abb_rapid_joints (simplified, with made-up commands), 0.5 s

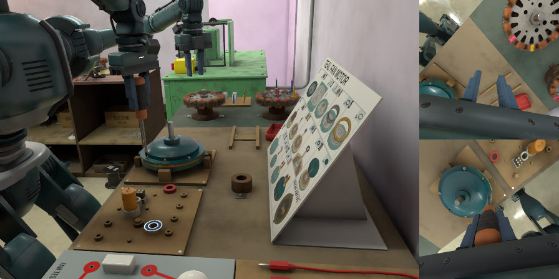R joints 139 9 -119 112 -47 62 105, 333 -2 186, 0 -1 -100, -45 -89 1, 29. L joints 99 70 -81 109 99 -105 -15, 405 343 195, 0 0 -100, 82 57 0, 30. Torso joints 334. Base. Camera 616 -746 386, -15 92 -36, 99 14 -5
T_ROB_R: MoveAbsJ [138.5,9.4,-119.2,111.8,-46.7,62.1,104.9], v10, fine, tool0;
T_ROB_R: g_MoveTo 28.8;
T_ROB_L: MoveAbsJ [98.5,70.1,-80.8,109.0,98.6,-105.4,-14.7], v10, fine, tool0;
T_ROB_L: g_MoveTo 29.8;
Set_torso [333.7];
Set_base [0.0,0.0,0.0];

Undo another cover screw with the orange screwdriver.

T_ROB_R: MoveAbsJ [128.3,13.9,-109.7,112.1,-57.1,70.2,52.7], v100, fine, tool0;
T_ROB_R: g_MoveTo 0.5;
T_ROB_L: MoveAbsJ [98.5,70.1,-80.8,108.9,98.5,-105.4,-14.7], v10, fine, tool0;
Set_base [0.1,0.0,0.0];
